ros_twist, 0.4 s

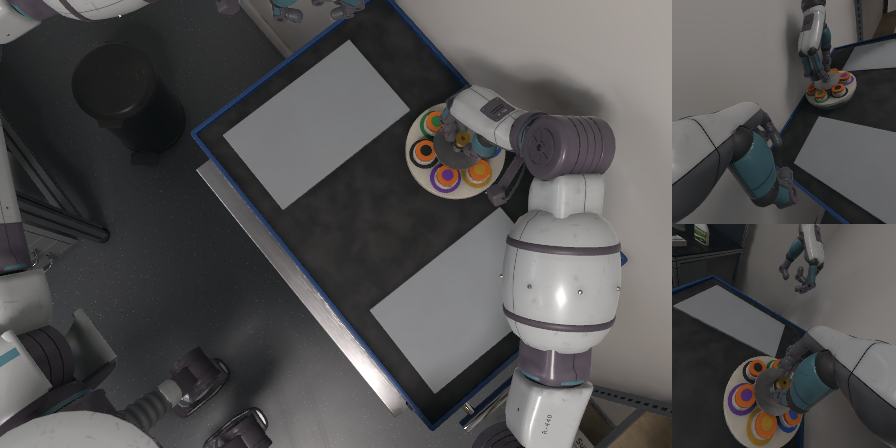R 840 74 107, 0 -1 -100, 10 99 -1, 16, tips 21 40 153, 34 75 155, 9 77 154. L 773 376 155, 0 0 -100, -82 58 0, 25, tips 24 -27 133, 25 -90 135, 9 -54 93. Base. Camera 486 -25 1042, 10 13 -99, 77 -63 0

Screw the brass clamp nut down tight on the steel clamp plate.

right_twist: {linear: {x: -0.003, y: 0.001, z: 0.000}, angular: {x: 0.01, y: 0.00, z: -1.38}}
right_gripper: {position: 0.001}
right_thumb: {thumb_x: 0.002, thumb_y: 0.007, thumb_z: -0.001}
right_index: {index_x: 0.000, index_y: -0.003, index_z: -0.001}
right_middle: {middle_x: 0.000, middle_y: 0.000, middle_z: 0.000}
left_twist: {linear: {x: 0.000, y: 0.000, z: 0.000}, angular: {x: 0.00, y: 0.00, z: 0.00}}
left_gripper: {position: 0.025}
left_thumb: {thumb_x: 0.000, thumb_y: 0.000, thumb_z: 0.000}
left_index: {index_x: 0.000, index_y: 0.000, index_z: 0.000}
left_middle: {middle_x: 0.000, middle_y: 0.000, middle_z: 0.000}
cmd_vel: {linear: {x: 0.000, y: 0.000}, angular: {z: 0.000}}
